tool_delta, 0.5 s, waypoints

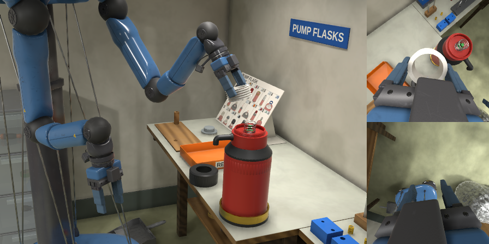R -202 620 1048, 14 99 -10, -57 0 -82, 60. L 192 355 1357, 48 82 -30, -53 1 -85, 85. Base. Camera 735, 1 33 94, 100 -2 0

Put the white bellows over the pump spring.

R500500500 L564605563493466514494 B500500500
